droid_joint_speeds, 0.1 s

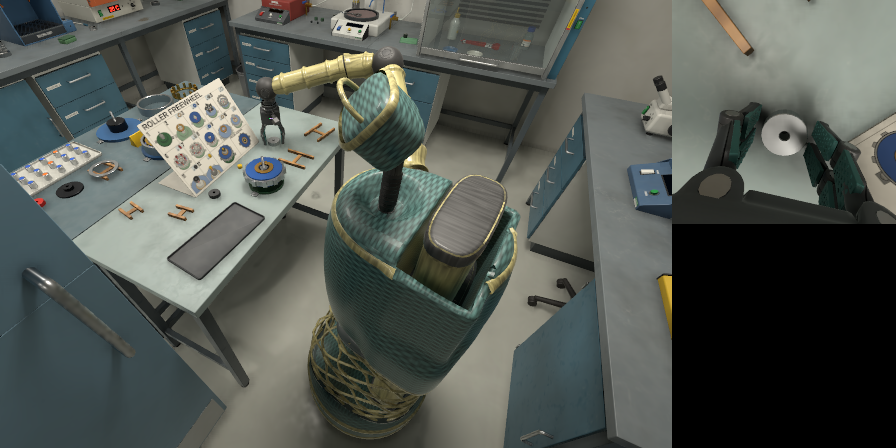R joints 128 47 45 95 -66 -74 79, 784 -345 24, 1 1 -100, 70 71 1, 66. Torso joints 464. Base. Camera -163 536 837, 38 -56 -74, -82 -57 2

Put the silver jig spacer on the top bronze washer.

[0.00, -0.01, 0.00, -0.01, 0.01, -0.01, 0.00, 0.62, 0.000, 0.000, 0.000, 0.00]
